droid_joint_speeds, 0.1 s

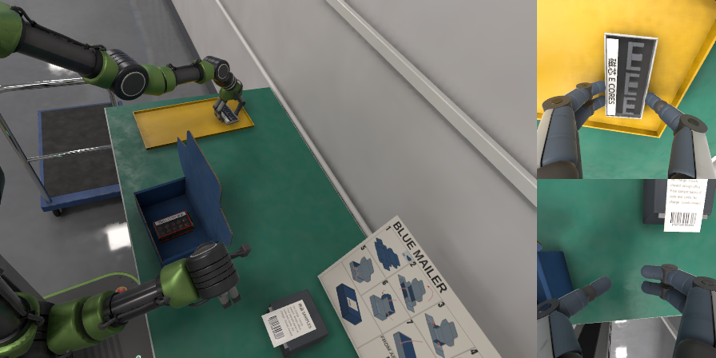R joints 11 -12 130 37 -108 87, 411 -232 136, 25 -13 -96, 1 -99 13, 36, tips 0 -27 129, 12 26 131, -12 26 131. L joints 21 41 37 14 -41 158, 718 441 23, 0 0 -100, 99 10 0, 51, tips 0 33 145, 12 -35 146, -12 -35 146. Torso joints 646. Base. Camera 251 -494 913, 40 50 -76, 88 -45 16

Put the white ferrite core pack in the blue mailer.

[0.00, 0.00, 0.00, 0.00, 0.00, 0.00, 0.72, 0.000, 0.000, 0.000, 0.000, 0.000, 0.000, 0.000, 0.000, 0.000, -0.09, -0.48, 1.51, -0.22, -0.95, -0.16, 0.72, 0.000, 0.000, 0.000, 0.000, 0.000, 0.000, 0.000, 0.000, 0.000, 0.000, 0.000, 0.000, 0.00]
